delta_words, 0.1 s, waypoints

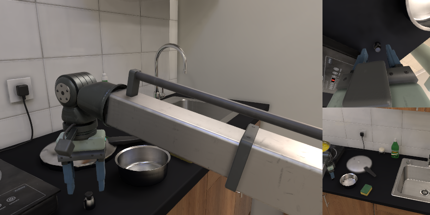R -171 310 479, 0 100 0, 99 0 17, 55. Camera 366, 0 26 97, 100 1 0

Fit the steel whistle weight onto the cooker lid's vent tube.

R right 4 down 15 near 4 tipaway 0 close 18
